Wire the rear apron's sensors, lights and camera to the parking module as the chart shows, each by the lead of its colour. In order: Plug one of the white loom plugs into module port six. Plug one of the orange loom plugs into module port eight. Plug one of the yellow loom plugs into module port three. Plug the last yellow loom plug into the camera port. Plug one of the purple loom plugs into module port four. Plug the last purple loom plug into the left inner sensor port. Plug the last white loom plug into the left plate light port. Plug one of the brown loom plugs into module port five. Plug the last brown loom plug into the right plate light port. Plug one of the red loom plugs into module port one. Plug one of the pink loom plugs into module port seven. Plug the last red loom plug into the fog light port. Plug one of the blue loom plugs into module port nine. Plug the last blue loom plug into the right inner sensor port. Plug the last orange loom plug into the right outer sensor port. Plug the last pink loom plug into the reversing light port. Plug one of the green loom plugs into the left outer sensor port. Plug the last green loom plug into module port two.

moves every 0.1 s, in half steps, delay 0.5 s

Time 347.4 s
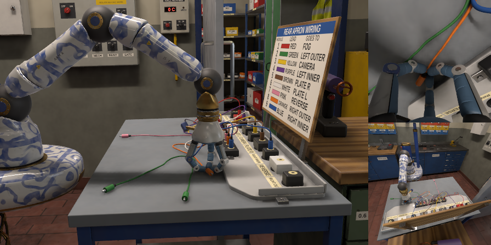C513 R516591481500600500596500527007t500484633i502501633m486508632e445489491

R498472499
R500466500t500502499m501499500
R502468501
hold
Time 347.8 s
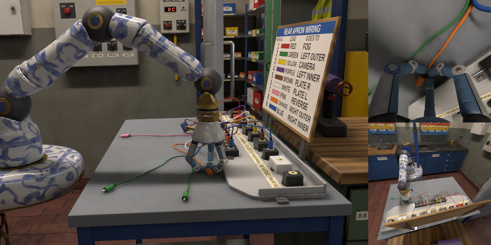C513 R516590481500600500596500527005t500486632i502502632m489507631e445488491

R500496500
hold
hold
R500466500
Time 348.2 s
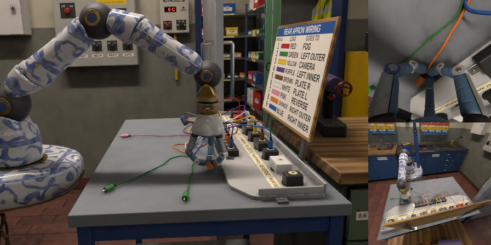C513 R516584481500600500596500527005t500486632i503502632m489507631e443486491

R500432500
R500418500
R500426500
R500454500
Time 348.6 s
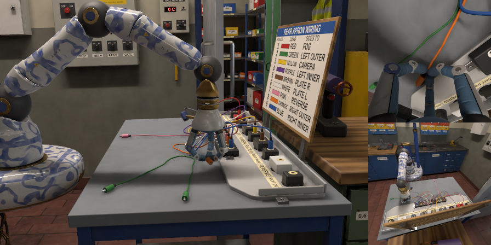C513 R516582481500600500596500527005t500486632i503502632m489507631e443485491

R500484500
hold
hold
hold
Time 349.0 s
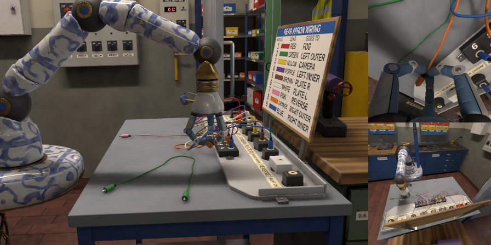C513 R516567481500600500596500527005t500486632i503502632m489507631e438481491

hold
B500497500
B499486500
B498473500
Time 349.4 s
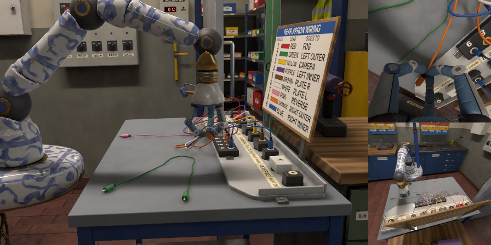C513 R516565481500600500596500527005t500486632i503502632m489507631e438480491

B498462500
B497456500
B497456500
B498463500
B499474500
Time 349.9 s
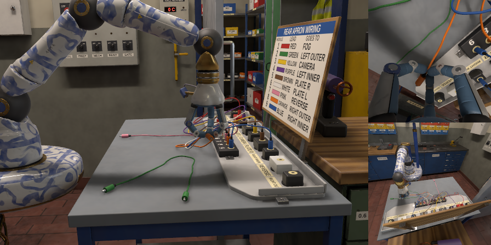C513 R516565476500600500596500527005t500486632i503502632m489507631e438480485

B499489500
hold
hold
hold
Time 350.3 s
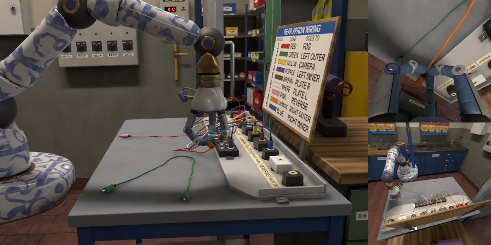C513 R515565457500600500596500527005t500486632i503502632m489507631e438480467

hold
hold
hold
hold
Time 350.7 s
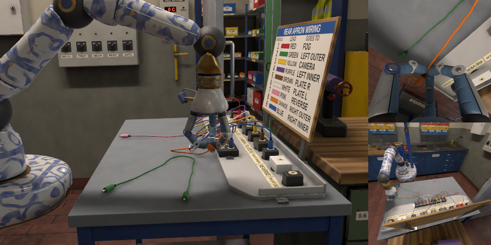C513 R515565455500600500596500527005t500486632i503502632m489507631e438480464

R518482481
R539464464501502498500
R554458457506512492500
R560460458512526482500
R559468463521540473500
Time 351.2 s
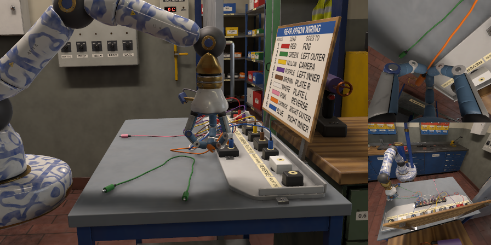C513 R515565454500600500596500527005t500486632i503502632m489507631e438480464

R561474467528552466500
R561480474538560463500t500503499
R562486480546562464500i497497498m501499499
R562488484552560466500m502499499
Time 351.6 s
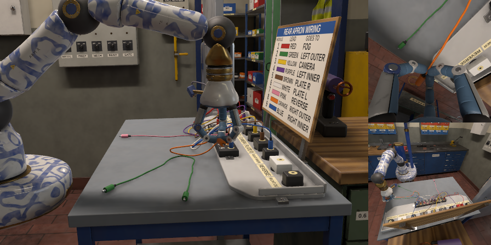C513 R524558447504600503598496521005t500486632i503502632m489507631e442486458

R562490487559558467500t500503498i496497497
R564486491564554471500m502498499
R565484496563548475500
R567490505555538479500
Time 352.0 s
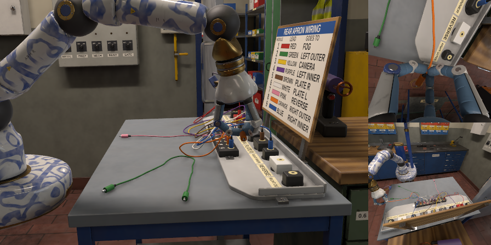C513 R538553441532593519594473478004t500486632i503502632m489507631e440484450

R565500515547528484500
R565524529534518489500
R561546546519510494500
R549554553508504496500
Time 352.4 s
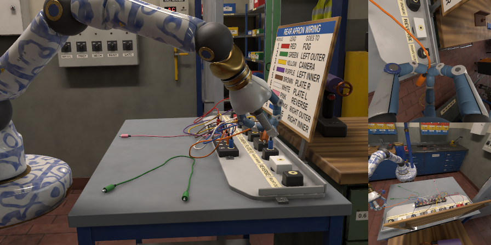C513 R553549439561570536568476431004t500486633i502502633m490507631e440487441

R535552548
R521544536
R512532528m501499499
R507516514t500503499i497498498m500499500
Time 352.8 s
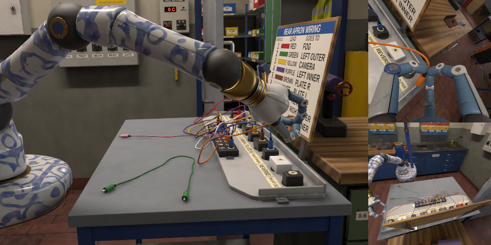C513 R567551444574552543553494416004t500486633i502502633m490507631e447497438

hold
hold
R497500501m501499499
Ri497497497
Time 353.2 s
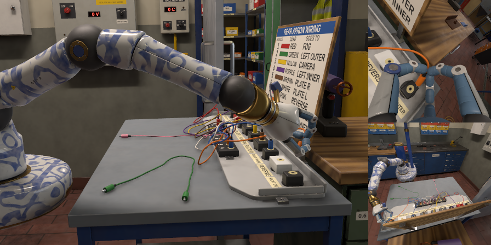C513 R574561453575550543552495415004t500486633i502502633m490507631e451505440

hold
R498500499
R487512494
R477524487
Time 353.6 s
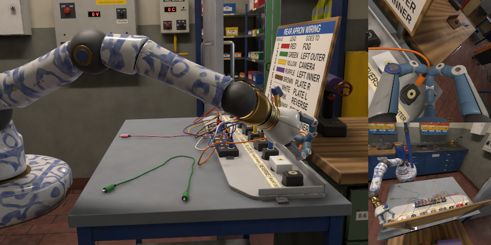C513 R575563454575550543552494415004t500486633i502503633m489507632e452505440

R485526487
R498524492
R505524496
R505522496
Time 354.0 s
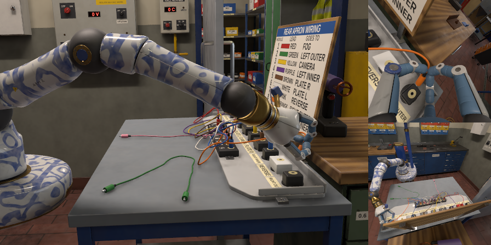C513 R574563454575550543552494415004t500486633i502503633m489507632e451505439

R499514494498500506500
R495504494495500511500
R487498491493500514500
R483496489490500518500
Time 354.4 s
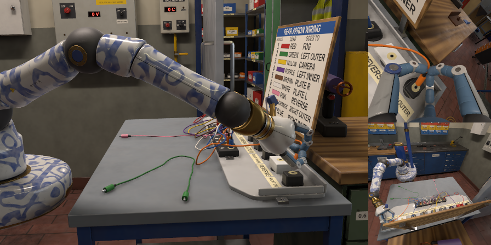C513 R572569452575550543552494415004t500486633i502503633m489507632e451506437

R480498486488500521500
R481500489487500523500
R482500488486500520500t500503498i496497497
R485502490489500517500t500504498m502499499
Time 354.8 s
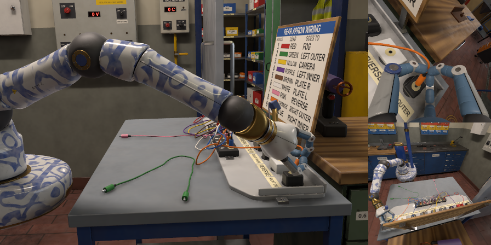C513 R572571451572555542553495415004t500486633i503503633m489507632e452506440

R490504493
hold
R498502499499500502500
hold
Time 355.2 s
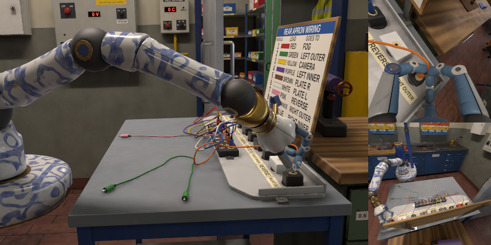C513 R568570448564568537553496416003t500487633i503502632m489506631e452504445

hold
Rt500503498
R500504500t500504497i495496496m503498498
R500508500t500507495i491494492m507496495
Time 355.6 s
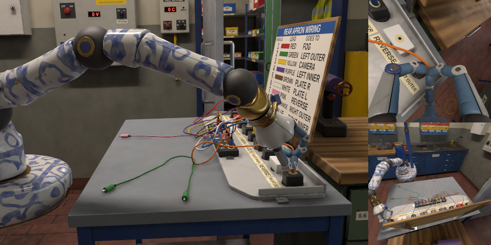C513 R566570447560573534554495416003t500487633i502502632m490506631e452504446

R500514500t500508494i489493491m508495494
R502520497
R505524496t500509495i488492491m508495494
R507526500t500510494i488492490
R508528503i487492490m509495493
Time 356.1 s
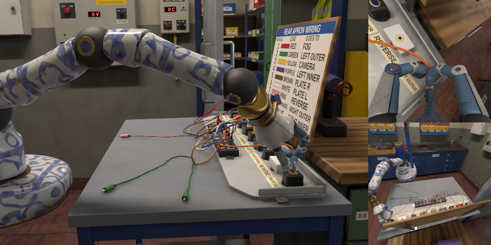C513 R566570447560573534554495416002t500487632i502502632m491505631e453504446

R504528505
R499528504i487492490
R496528502
R494528498501500503500
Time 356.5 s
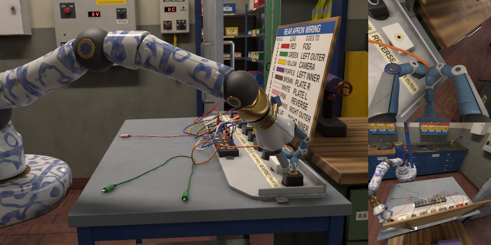C513 R566572447560573534554495416002t500487632i502502631m491505630e453505446

R495526494
R498526492
R503526495
R506526499
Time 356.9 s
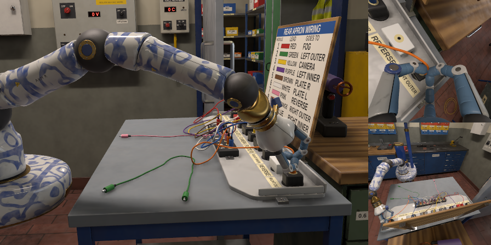C513 R566572448560572534553495416002t500487632i503502631m492506630e453505447

hold
R501526498
hold
hold
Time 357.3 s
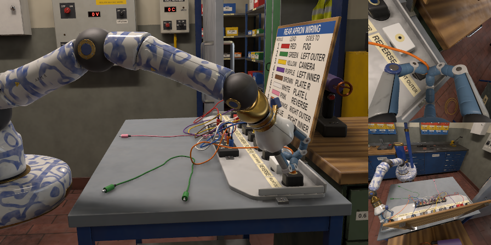C513 R566572447560572534554496416002t500487632i504502631m492506630e453505446

R497516493
R498508489
R499512487
R502516489
R505520493
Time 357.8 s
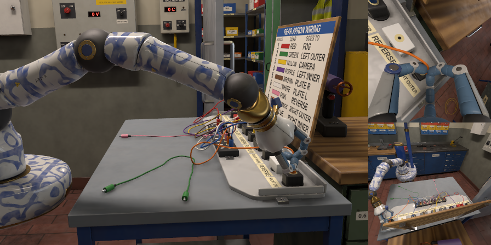C513 R566572448560573534554496416002t500487632i504502631m492506630e453506446

R507524497
R504526501
R501528503
R496528499
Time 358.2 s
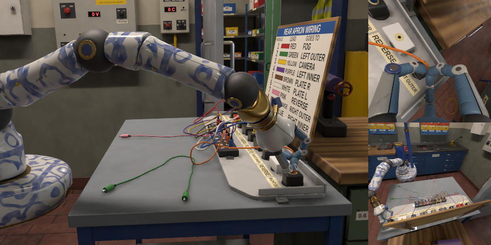C513 R566572447559573534554496416002t500487633i503502631m492505630e453506446

R495526494
R497526491
R501526488
R503526492
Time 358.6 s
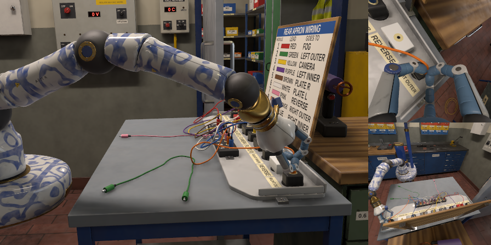C513 R566572447560572534553496416002t500487632i504502631m492505630e453506446

R503526495
hold
R502526497
hold
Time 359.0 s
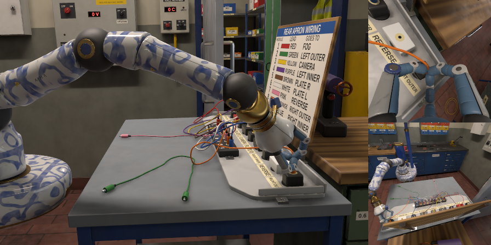C513 R566572447560572534554496416002t500487632i504502631m493505630e453505446

hold
R503512495t500509495i488493493m505496496
R503498495t500508496i489494494m504497497
R502494497t500507496i491495495m502498498
R499494497t500506496i492496495m502499498
Rt500503497i497500497m500501499
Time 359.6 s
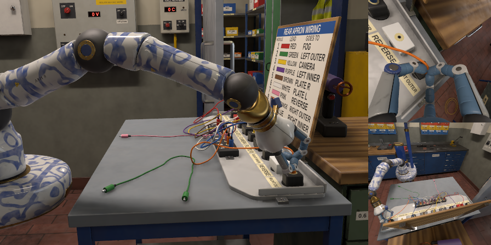C513 R566572447560572534553496416002t500487632i504502631m493505630e453506446

Rt500498498i507505499m495504501
Rt500494500i513508500m492505502
Rt500494500i514508501m493504502
R500498500
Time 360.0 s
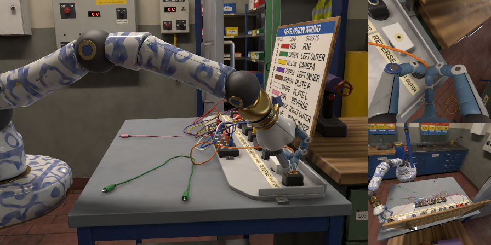C513 R566571447559573534554496416002t500486633i503501632m491504630e453505446

Ri504502501
hold
hold
Rt500501500
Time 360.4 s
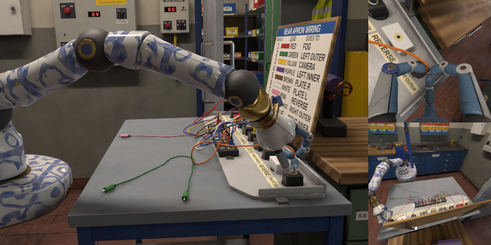C513 R566571446559573534553496416019t500481633i513508632m485509632e453505446

R497496498
R478480490
R453464480
R427454472e447416496
R410454468
R408462469
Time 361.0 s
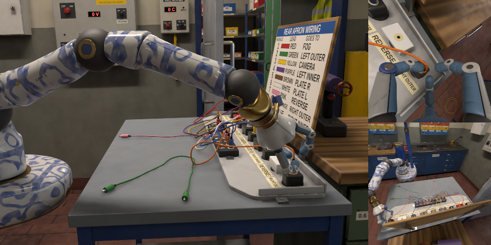C513 R566571446559573534554496416024t500480633i517510633m483510632e453505446

R418474471
R451488483
hold
R498502499
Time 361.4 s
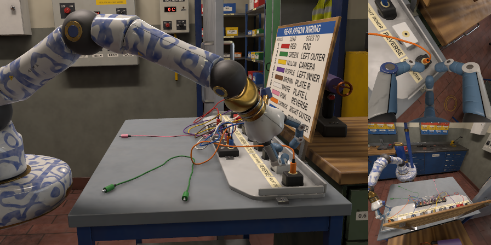C513 R555563442560573534553495415023t500480633i517510633m483510632e442488444

hold
R494498501
R470490509
R439480519
